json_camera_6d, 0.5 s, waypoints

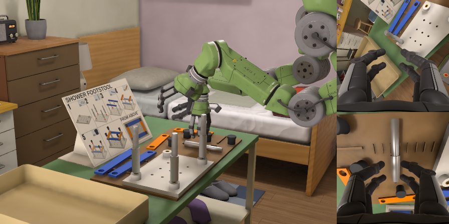R 134 94 2018, -1 96 28, -46 24 -85, 34, tips 18 -25 147, 18 25 146, -18 25 146, -18 -25 146. L 1 -9 1530, -55 63 55, 84 44 32, 32, tips 19 24 146, 18 -24 146, -18 -24 147, -18 24 146. Base. Camera 741, 1 -96 -29
{"right": {"position": [0.134, 0.094, 2.018], "rotation": [0.886, 0.143, -0.442, -0.464, 0.242, -0.852], "gripper": 0.034, "thumb": [0.018, -0.025, 0.147], "index": [0.018, 0.025, 0.146], "middle": [-0.018, 0.025, 0.146], "ring": [-0.018, -0.025, 0.146]}, "left": {"position": [0.001, -0.009, 1.530], "rotation": [0.039, -0.636, 0.771, 0.836, 0.444, 0.324], "gripper": 0.032, "thumb": [0.019, 0.024, 0.146], "index": [0.018, -0.024, 0.146], "middle": [-0.018, -0.024, 0.147], "ring": [-0.018, 0.024, 0.146]}, "base": [0.000, 0.000, 0.000]}

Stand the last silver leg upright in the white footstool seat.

{"right": {"position": [0.127, 0.139, 2.025], "rotation": [0.894, 0.128, -0.430, -0.449, 0.249, -0.858], "gripper": 0.034, "thumb": [0.018, -0.024, 0.147], "index": [0.018, 0.025, 0.146], "middle": [-0.018, 0.025, 0.146], "ring": [-0.018, -0.025, 0.146]}, "left": {"position": [0.001, -0.009, 1.530], "rotation": [0.042, -0.633, 0.773, 0.832, 0.451, 0.324], "gripper": 0.032, "thumb": [0.019, 0.024, 0.146], "index": [0.018, -0.024, 0.147], "middle": [-0.018, -0.024, 0.147], "ring": [-0.018, 0.024, 0.146]}, "base": [0.000, 0.000, 0.000]}
